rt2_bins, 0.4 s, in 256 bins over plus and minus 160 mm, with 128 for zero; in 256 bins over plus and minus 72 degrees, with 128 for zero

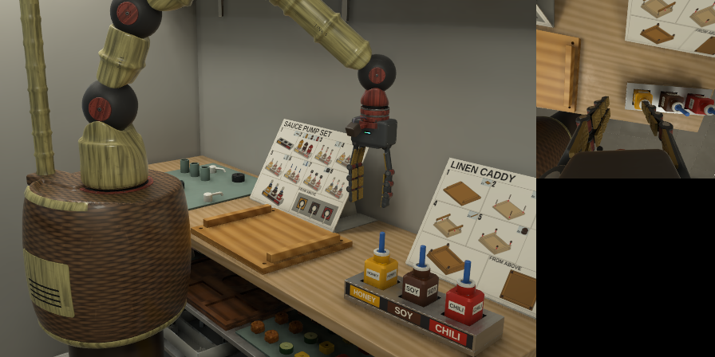R 305 -553 233, 0 0 -100, -9 -100 0, 65. Base. Camera -937 -1148 664, 78 56 -28, 58 -82 0

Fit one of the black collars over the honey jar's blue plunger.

0 153 201 124 127 128 122 130 128 128 128
